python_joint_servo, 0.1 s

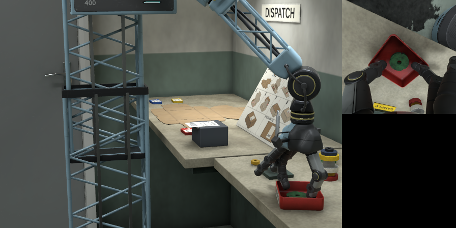R joints -15 91 36 62 -58 45 -137, 713 441 42, -1 -1 -100, -94 -35 1, 65, tips 0 -45 175, 30 124 157, 0 44 178, -30 124 157. Torso joints 883. Base. Camera 1917 -150 511, -96 20 -20, 20 98 -1
arm.servo_j([-0.264, 1.580, 0.637, 1.085, -1.008, 0.785, -2.390])
arm.gripper.move(0.065)
arm.move_thumb(0.000, -0.045, 0.175)
arm.move_index(0.030, 0.124, 0.157)
arm.move_middle(0.000, 0.044, 0.178)
arm.move_ring(-0.030, 0.124, 0.157)
torso.move(0.883)
base.move(0.000, 0.000, 0.000)

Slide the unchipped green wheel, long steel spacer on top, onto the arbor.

arm.servo_j([-0.253, 1.530, 0.641, 1.136, -0.998, 0.796, -2.378])
arm.gripper.move(0.066)
arm.move_thumb(0.000, -0.046, 0.176)
arm.move_index(0.030, 0.125, 0.157)
arm.move_middle(0.000, 0.043, 0.178)
arm.move_ring(-0.030, 0.124, 0.158)
